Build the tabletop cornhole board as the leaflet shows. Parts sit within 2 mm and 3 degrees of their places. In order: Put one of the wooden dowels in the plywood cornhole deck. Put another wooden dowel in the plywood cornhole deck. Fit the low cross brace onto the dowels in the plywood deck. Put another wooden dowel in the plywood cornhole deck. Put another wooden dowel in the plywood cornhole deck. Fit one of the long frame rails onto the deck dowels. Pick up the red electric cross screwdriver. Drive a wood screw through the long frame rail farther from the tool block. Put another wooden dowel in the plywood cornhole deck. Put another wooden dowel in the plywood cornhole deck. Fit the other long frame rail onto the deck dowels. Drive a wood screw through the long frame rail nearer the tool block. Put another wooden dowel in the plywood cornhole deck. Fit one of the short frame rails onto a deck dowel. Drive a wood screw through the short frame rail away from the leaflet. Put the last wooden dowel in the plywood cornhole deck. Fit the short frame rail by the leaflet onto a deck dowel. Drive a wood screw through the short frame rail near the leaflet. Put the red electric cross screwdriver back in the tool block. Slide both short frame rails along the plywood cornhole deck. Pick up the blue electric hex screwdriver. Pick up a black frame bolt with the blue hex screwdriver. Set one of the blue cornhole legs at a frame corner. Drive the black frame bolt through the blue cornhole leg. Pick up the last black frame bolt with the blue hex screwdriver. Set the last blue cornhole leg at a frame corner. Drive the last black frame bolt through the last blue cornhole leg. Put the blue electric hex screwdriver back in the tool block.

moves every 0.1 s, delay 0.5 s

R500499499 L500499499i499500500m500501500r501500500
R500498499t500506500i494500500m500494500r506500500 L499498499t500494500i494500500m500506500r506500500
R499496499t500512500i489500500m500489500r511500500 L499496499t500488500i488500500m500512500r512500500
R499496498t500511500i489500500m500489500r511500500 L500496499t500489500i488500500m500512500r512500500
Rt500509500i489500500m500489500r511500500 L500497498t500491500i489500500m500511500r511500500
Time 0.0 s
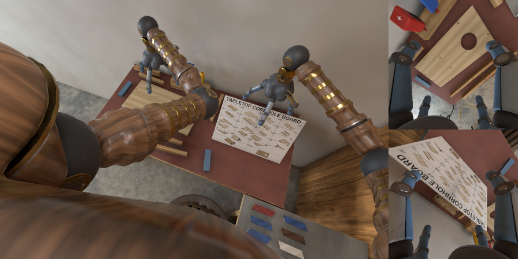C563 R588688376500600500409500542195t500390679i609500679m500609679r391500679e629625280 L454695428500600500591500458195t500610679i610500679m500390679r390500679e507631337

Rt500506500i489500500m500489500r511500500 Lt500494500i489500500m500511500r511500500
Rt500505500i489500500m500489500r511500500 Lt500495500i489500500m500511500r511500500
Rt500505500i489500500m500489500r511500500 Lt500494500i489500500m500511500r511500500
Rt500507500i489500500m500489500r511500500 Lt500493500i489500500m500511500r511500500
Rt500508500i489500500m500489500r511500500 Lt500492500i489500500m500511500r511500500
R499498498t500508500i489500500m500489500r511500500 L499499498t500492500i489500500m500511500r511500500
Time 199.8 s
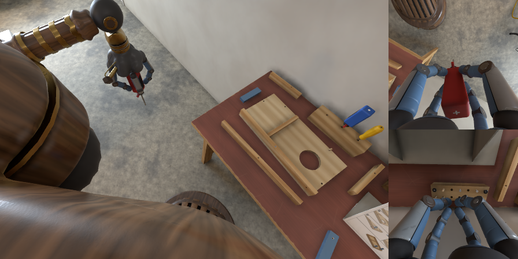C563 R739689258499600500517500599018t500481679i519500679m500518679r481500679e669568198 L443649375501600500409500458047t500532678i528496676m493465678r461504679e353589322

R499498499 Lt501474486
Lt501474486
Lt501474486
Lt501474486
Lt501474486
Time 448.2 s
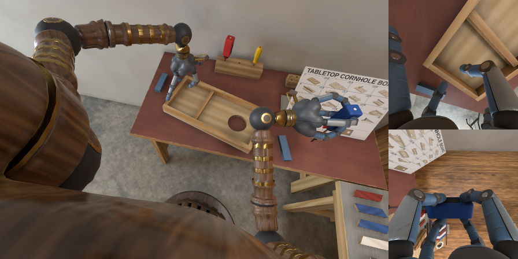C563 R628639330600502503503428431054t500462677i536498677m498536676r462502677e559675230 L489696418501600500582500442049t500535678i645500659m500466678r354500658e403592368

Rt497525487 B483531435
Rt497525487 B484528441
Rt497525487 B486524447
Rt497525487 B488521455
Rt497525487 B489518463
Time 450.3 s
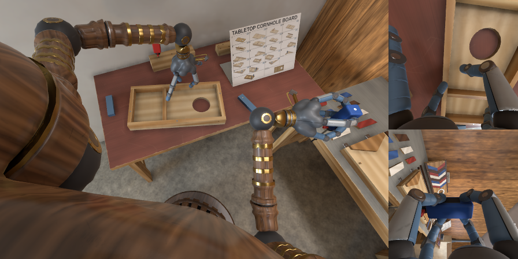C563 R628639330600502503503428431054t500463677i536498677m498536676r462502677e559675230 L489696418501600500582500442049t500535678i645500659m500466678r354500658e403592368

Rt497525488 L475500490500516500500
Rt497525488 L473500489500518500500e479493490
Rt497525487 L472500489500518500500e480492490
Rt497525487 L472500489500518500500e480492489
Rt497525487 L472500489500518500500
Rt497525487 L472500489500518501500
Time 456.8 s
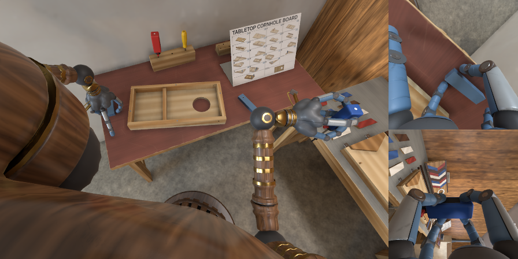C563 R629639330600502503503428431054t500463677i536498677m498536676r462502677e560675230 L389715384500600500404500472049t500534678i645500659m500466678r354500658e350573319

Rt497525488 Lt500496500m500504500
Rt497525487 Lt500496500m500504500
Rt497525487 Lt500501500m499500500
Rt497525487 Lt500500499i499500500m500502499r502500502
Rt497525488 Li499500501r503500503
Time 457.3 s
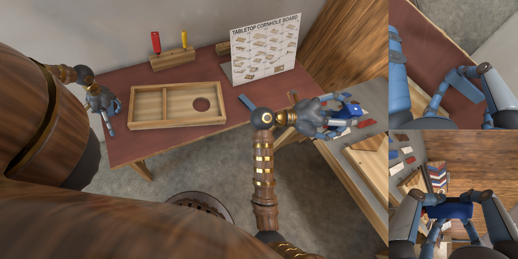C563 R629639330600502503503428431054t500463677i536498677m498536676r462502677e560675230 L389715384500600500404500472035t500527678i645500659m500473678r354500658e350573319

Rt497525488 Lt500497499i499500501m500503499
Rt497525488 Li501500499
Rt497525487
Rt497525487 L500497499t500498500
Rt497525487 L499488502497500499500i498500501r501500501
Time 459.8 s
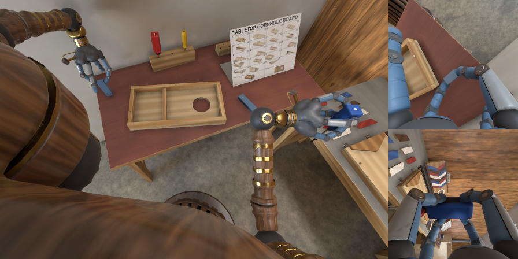C563 R628639329600502503503428431054t500463677i536498677m498536676r462502677e559675229 L379689415512591460404500472032t500525679i640500663m500474679r358500661e373577350

Rt497525488 L501492498503500501500
Rt497525488 L500492497506500502500
Rt497525487 L500494496509499502500
Rt497525487 L501494496511499503500
Rt497525488 L501494497511500503500
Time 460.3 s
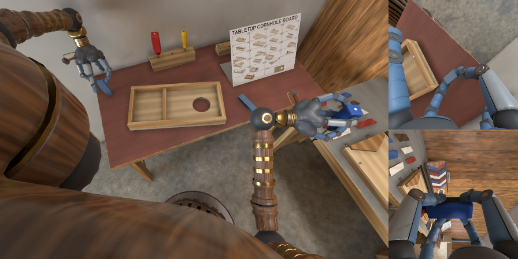C563 R629639330600502503503428431054t500463677i536498677m498536676r462502677e560675229 L380689415511591460404500472032t500525679i640500663m500474679r358500661e373577350

Rt497525488 L501495497509500503500
Rt497525488 L501496498507500502500
Rt497525488 L501497498504500500500e497495497
Rt497525488
Rt497525488
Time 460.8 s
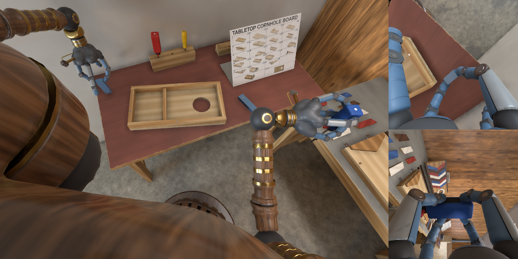C563 R629639330600502503503428430054t500463677i536498677m498536676r462502677e560675230 L380686415507597475404500472032t500525679i640500663m500474679r358500661e364568341

Rt497525488
Rt497525488
Rt497525488
Rt497525488
Rt497525488
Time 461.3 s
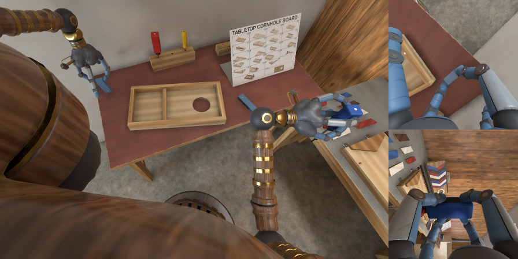C563 R629639330600502503503428431054t500463677i536498677m498536676r462502677e560675230 L380686415506598482404500472032t500525679i640500663m500474679r358500661e361564338

Rt497525488 Lt500496498m500505498
Rt497525488 Lt500488494i497500502m500516492r501500501
Rt497525488 Lt500479488i494500505m500529483r504500503
Rt497525488 Lt500473483i492500506m500538474r507500505
Rt497525488 Li492500505r508500506
Rt497525488 Lt500475484i492500505r508500506
Rt497525487 Li492500505r508500505
Rt497525487 Li492500505r507500505
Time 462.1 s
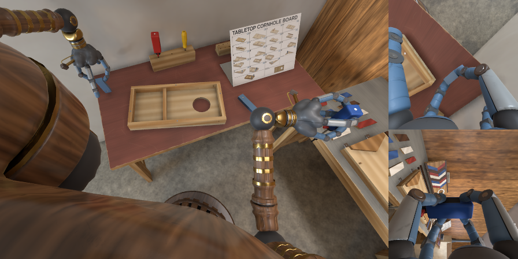C563 R629639330600502503503428431054t500463677i536498677m498536676r462502677e560675230 L380686415506598482404500472029t500524678i638500663m500475678r359500662e361564338

Rt497525488 Li491500505r505500503
Rt497525488 Li493500504r505500503
Rt497525488 Li494500503r501500500
Rt497525487 Lr502500501
Rt497525487 Lr502500501
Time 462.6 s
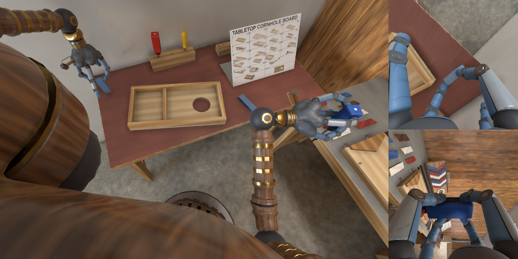C563 R629639330600502503503428431054t500463677i536498677m498536676r462502677e560675230 L380686415506598482404500472027t500523678i626500672m500476678r371500671e361564338

Rt497525487 Li498500500r504500502
Rt497525488
Rt497525488
Rt497525488 Lr503500501
Rt497525487
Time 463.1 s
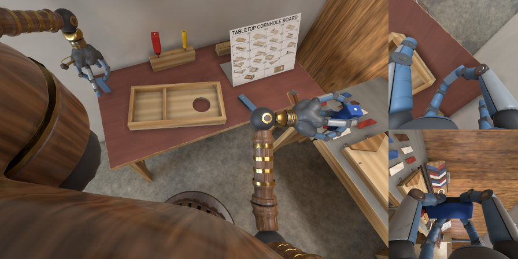C563 R629639330600502503503428431054t500463677i536498677m498536676r462502677e560675230 L380686415506598482404500472027t500523678i617500677m500476678r376500674e361564338

Rt497525487 Lr503500501
Rt497525487 Lr504500501
Rt497525488
Rt497525488
Rt497525487
Rt497525487
Rt497525487
Rt497525488
Rt497525488e500500502
Rt497525487
Rt497525487
Rt497525487
Rt497525487
Rt497525488
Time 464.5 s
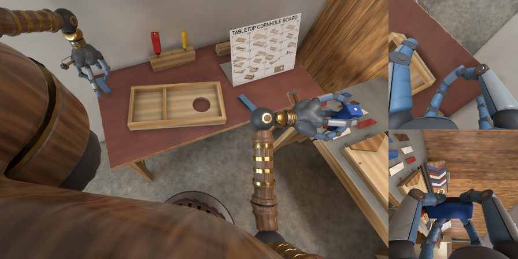C563 R629639330600502503503428431054t500463677i536498677m498536676r462502677e560675230 L380686415506598482404500472027t500523678i615500677m500476678r385500677e361564338

Rt497525488
Rt497525487
Rt497525487
Rt497525487
Rt497525488
Rt497525488
Rt497525487
Rt497525487
Rt497525487
Rt497525487e499500502
Rt497525487e499500502
Rt497525488e499500502
Rt497525488e499500502
Rt497525487e499500502
Rt497525487e499500502
Rt497525487e498500502
Rt497525487e498500502
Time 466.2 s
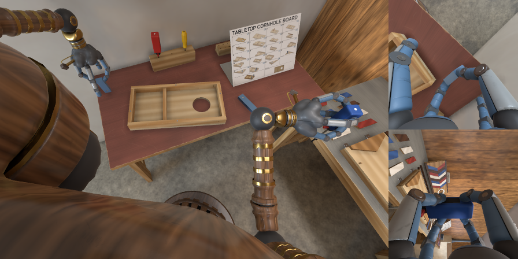C563 R629639330600502503503428431054t500463677i536498677m498536676r462502677e560675230 L380686415506598482404500472027t500523678i615500677m500476678r385500677e361564338

Rt497525487e498500502
Rt497525488e498500502
Rt497525488e498500502
Rt497525487e497500502
Rt497525487e497500502
R499500498501501501500t497525487e494500504 L501495499t500476485m501538474
R491505497503503504500t497525487e484499509 L501481499
R481511496507507507500t497525488 L504468497
R470520493511511512500t497525487 L518466493500501500500
R457529490515515517500t497525487 L535474489498501500500e504482504
R443540488518519523500t497525487 L546486488498502500500e509486511
R430551486521523528500t497525487 L551495487498502500500e510492512
R417562483524526533500t497525488 L552499486497502499500e511499514
R404572479526529537500t497525488 L552498486497502499500e513499516
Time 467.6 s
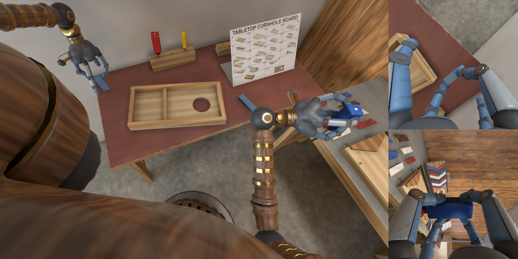C563 R629638330600501502502429430054t500463677i536498677m498536676r462502677e561675231 L381677414506598482404500472027t500523678i615500677m500476678r385500677e360557335

R392583474528532542500t497525487 L552498485497502499500e515500518
R382595470530534545500t497525487 L552498485498502499500e515503518
R372604467530535549500t497525487e365473524 L552498485498502499500e517503518
R364612463531537551500t497525488e352469517 L552498485498502499500e519503520
R358618460530537553500t497525488e340462510 L553498486497502499500e521505521
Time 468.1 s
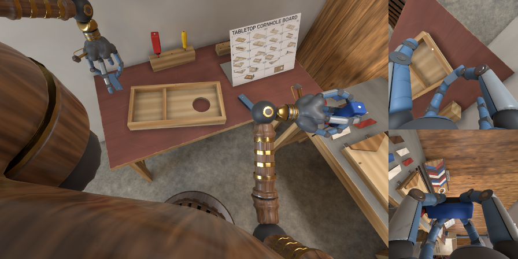C563 R629635331600503497500436423054t500463677i536498677m498536676r462502677e560674238 L407672407505597478403499476027t500523678i615500677m500476678r385500677e365551342

R352621456529538554500t497525488e330453501 L553498486497503499500e523506522
R348626452528538555500t497525487e322445492 L553499485498503499500e524506522
R346629447526537555500t497525487e317437483 L552498485498502499500e526506522
R346629444524536554500t497525488e317429475 L552498485498502499500e528507522
R348627441521535552500t497525488e321420469 L552498485498502499500e529509522
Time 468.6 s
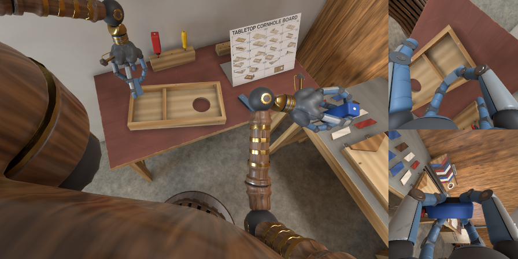C563 R623637333597519488498454411054t500463677i536498677m498536676r462502677e550671249 L436671399504596474402499479027t500523678i615500677m500476678r385500677e374551352

R354622439519533549500t497525488e330412465 L552498485498502499500e531510521
R364611439516530545500t497525488e346407465 L552498485498502499500e533510521
R379595443514527539500t497525488e368405469 L552498485498502499500e536510520
R398577451513524533500t497525487e392405478 L553498486498502499500e537511519
R416560460513521528500t497525487e415409488 L553499486498502499500e538512518
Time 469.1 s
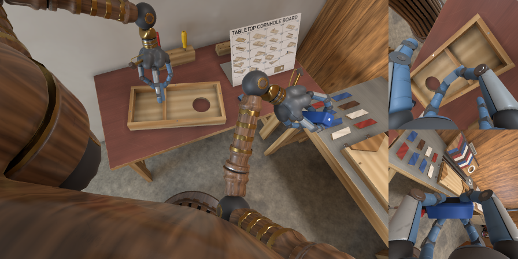C563 R605651333583553481490481402054t500463677i536498677m498536677r462502677e519661257 L466671391504595469401499484027t500523678i615500677m500476678r385500677e389553363

R432546470513519524500t497525487e435415498 L553499485498502499500e539512516
R447534479513517520500t497525487e453423507 L553499485498502499500e540511514
R460525487512514516500t497525487e468434513 L552498486498502499500e542511513
R471519492511511512500t497525487e481447515 L552499486498502499500e542512511
R476516493510511511500t497525487e488456516 L548501487499502499500e540513508
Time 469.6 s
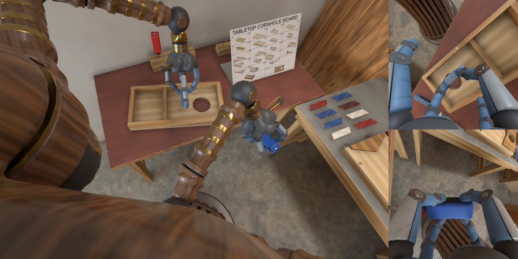C563 R568682321544587478466494406054t500463677i536498677m498536677r462502677e476631250 L495671384503594465401499488027t500523678i615500677m500476678r385500677e410558374

R479515494509510511500t497525487e494467516 L534506490499501500500m499538474e529513506
R483515495508508509500t497525487e498484509 L518511493e517513502
R488517498505504505500t497525487 L507508496500500499500
R492517500t497525487
R497510500t497525487
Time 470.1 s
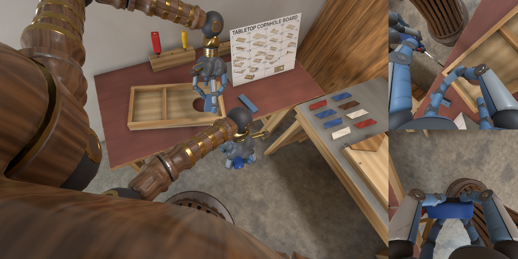C563 R543700313511599492443500418054t500463677i536498677m498536677r463502677e459598255 L524671376502592460400499492027t500523678i615500677m500476678r385500677e433563380

Rt497525487
Rt497525487
Rt497525487
Rt497525487
Rt497525487
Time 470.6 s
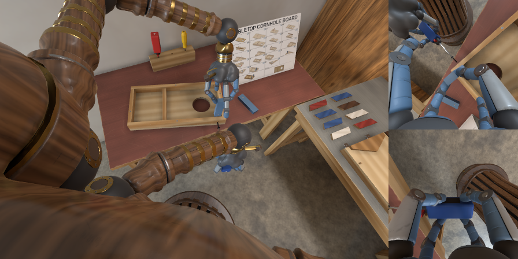C563 R535709313500600501435500424054t500463677i536498677m498537677r463502677e459596256 L531675374502591460400499493027t500523678i615500677m499476678r385500677e438566381

Rt497525487
Rt497525487
Rt497525487
Rt497525487
Rt497525487
R501498499t497525487
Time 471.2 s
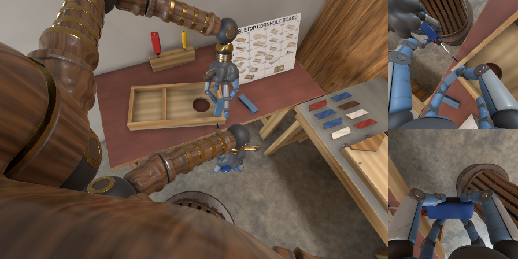C563 R535710313500600501435501424054t500463677i536498677m498537677r463502677e459596256 L531675374502591460400499493027t500523678i615500677m499476678r385500677e438566381

Rt497525487
Rt497525487
Rt497525487
Rt497525487 Lm501538473
Rt497525487 L500499501500501499500
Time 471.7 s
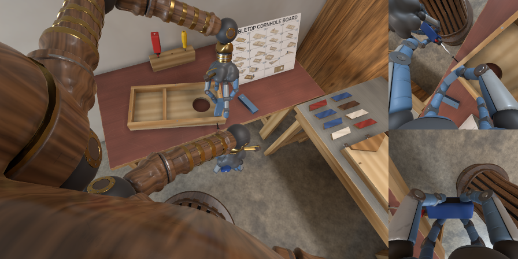C563 R535709313500600501435500424054t500463677i536498677m498537677r463502677e459596256 L531675374502591460400499493027t500523678i615500677m499476678r385500677e438566381

Rt497525487 L500500505499501497500
Rt497525488 L500505504499501497500
Rt497525488 L500511500
Rt497525487 L501510498
Rt497525487
Rt497525487
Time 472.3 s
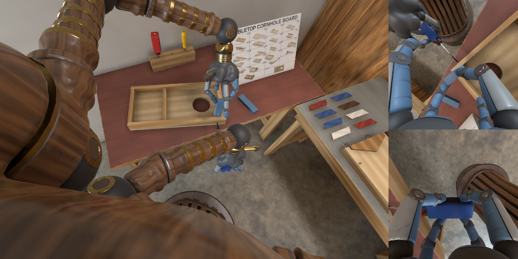C563 R536709313500600501435500424054t500463677i536498677m498537677r463502677e459596256 L531675374503591459400501494027t500523678i615500677m500476678r385500677e436568381

Rt497525487
Rt497525487
Rt497525487 L500504498t500481490i499500501m501531481r500500501
Rt497525487 L501511498t500487493m501523487r501500501e504506500
Rt497525487 L502514498t500490495m500518490
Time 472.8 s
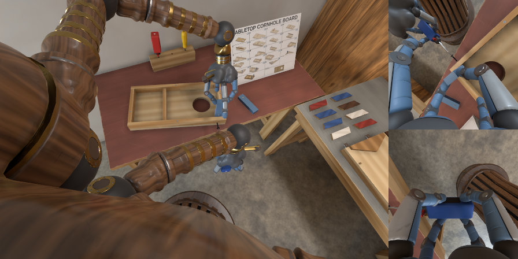C563 R536709313500600501435500424054t500463677i536498677m498537677r463502677e459596256 L531679375504591458400502495027t500523678i615500677m500476678r385500677e437571380

Rt497525487 L501513498t500492496m500514493r501500500
Rt497525487 L500512497t500494497m500512494
Rt497525487 L500511497501500500500t500495498i501500500m500510496r499500500
Rt497525487 L501514498504500500500t500495498m500508496r498500499
Rt497525487 L500522497508500501500t500496498i503500499m499507497r497500499e505503500
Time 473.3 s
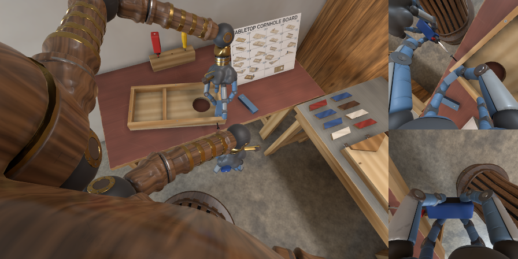C563 R536709313500600501435501424054t500463677i536498677m498537677r463502677e459596256 L532682375505591459400503495028t500524678i615500677m500476678r385500677e438573381

Rt497525487 L500525496510500501500t500496498i505500497m499506497r495500498e508499501
Rt497525487 L501526496511500501500i507500496m498505498r493500497e509499501
Rt497525487 L500522497509500501500t500497499i507500496r493500496e507503500
Rt497525487 L500515497505500500500i507500497r493500496e505503500
R500499499t497525487 L500508497503500500500i506500497m499504499r494500497
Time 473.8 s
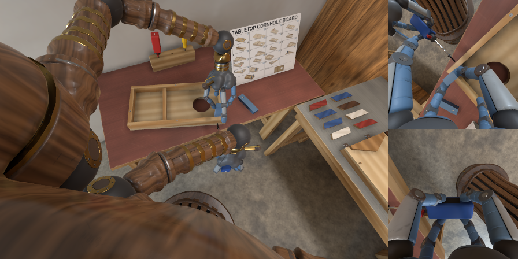C563 R536709313500600501435501424054t500463677i536498677m498537677r463502677e459596257 L532690375504592462400503495029t500525679i616500677m501476678r385500677e440576381

Rt497525487 L500503498i504500497r495500497
Rt497525487 L500501498i503500498r497500498
Rt497525487 Li503500498r498500498
Rt497525487 Lr498500499
Rt497525487 Lt500490495i502500499m500515493r497500498
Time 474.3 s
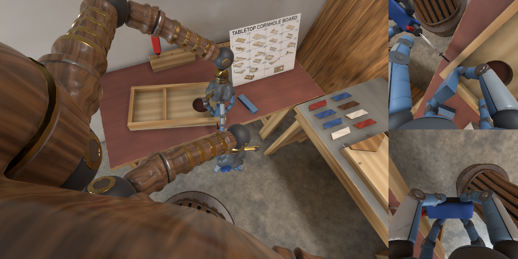C563 R536710313500600501435500424054t500463677i536498677m498537677r463502677e459596257 L532701374503597475400502495030t500526679i625500672m500476678r375500673e443576381

Rt497525487 Lt500481490i500501500m500527484r499500500
Rt497525487 Lt500473484i495500503m500537475r505500503
Rt497525487 L500501499i492500505m500537475r508500505
Rt497525487 L500503499i492500505r508500505
Rt497525487 L501505498i492500504m500537475r507500504
Rt497525487 L501508498r505500503
Rt497525487 L501511497
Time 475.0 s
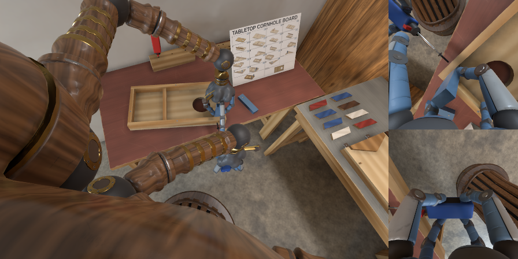C563 R535709313500600501435500424054t500463677i536498677m498537677r463502677e459596256 L532701374503597476400502495028t500524678i629500670m500476678r370500670e443576381

Rt497525487 L500512497t500475484i497500501r503500501
Rt497525487 L500512497
Rt497525487
Rt497525487 Li499500501r502500501
Rt497525487
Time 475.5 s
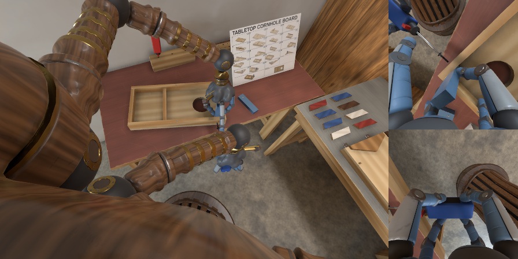C563 R536710314500600501435501424054t500463677i536498677m498537677r463502677e459596257 L532702375503597476400502495027t500523678i618500676m500476677r380500676e444577381

Rt497525487 L500509498
Rt497525487 L500505498
Rt497525487 L500501498
Rt497525487 L500498499
Rt497525487 L500498499
Rt497525487 L501498498
Rt497525487
Rt497525487
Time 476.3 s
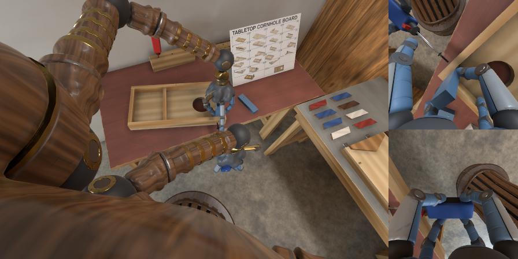C563 R536710314500600501435501424054t500463677i536498677m498537677r463502677e459596257 L532702375503597476400502495027t500524677i616500677m500477677r384500677e443577381

Rt497525487 L501499499
Rt497525487 L501500499
Rt497525487 L501503498
Rt497525487 L500505498
Rt497525487 L500507498e504504500
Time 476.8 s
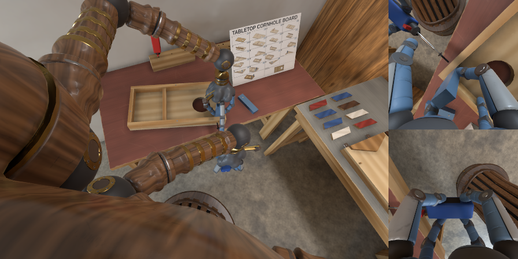C563 R535709313500600501435501424054t500463677i536498677m498537677r463502677e459596256 L532701374503597476400502495027t500524677i616500677m500477677r384500677e443576381

Rt497525487 L500511497
Rt497525487 L500512497
Rt497525487
Rt497525487
Rt497525487
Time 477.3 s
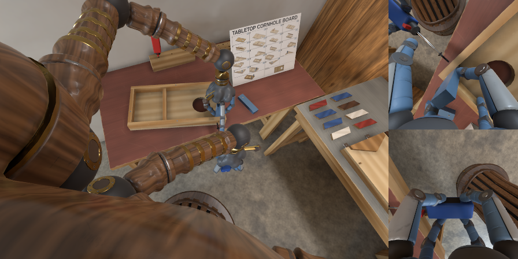C563 R536709313500600501435501424054t500463677i536498677m498537677r463502677e459596257 L532702374503597476400502495027t500524677i616500677m500477677r384500677e444576381

Rt497525487
R502498500501502500500t497525487
R503497500501503500500t497525487
R503497499501503501500t497525487
Rt497525487
R501498500500500500500t497525487
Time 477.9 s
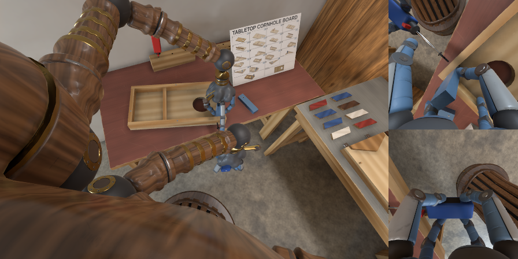C563 R536709314500600501435501424054t500463677i536498677m498537677r463502677e459596258 L532702375503597476400502495027t500523677i616500677m501477677r384500677e444576381

Rt497525487
Rt497525487
Rt497525487
Rt497525487
R500499499t497525487
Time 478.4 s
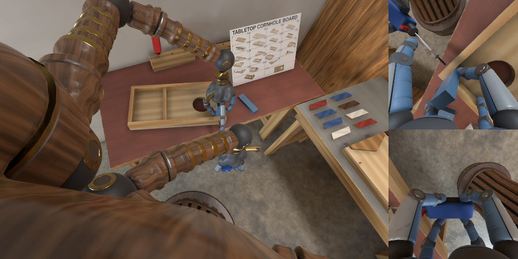C563 R537709314499600502432501426054t500463677i536498677m498537677r463502677e459595259 L532702375503597476400502495027t500524677i616500677m501477677r384500677e444576382

R499499500t497525487
R499499502t497525487
R500499502t497525487
R501499501t497525487
Rt497525487
Rt497525487
Rt497525487
